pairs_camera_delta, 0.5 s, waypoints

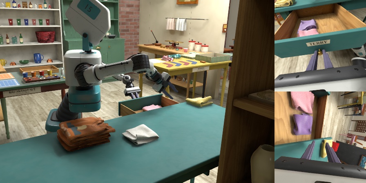R 240 18 1682, 60 53 60, 57 -81 13, 46. L 18 113 1961, 41 81 -43, -83 14 -54, 21. Base. Camera 1350, 2 -96 -29

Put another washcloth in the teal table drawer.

R: position x=+101 y=+27 z=-17 rotation rx=+2.3 ry=+2.0 rz=-3.9 | L: position x=+1 y=+0 z=+1 rotation rx=+0.0 ry=-0.2 rz=-0.2 grip=-21 | base forward=+0 left=+0 turn_left=+0.0
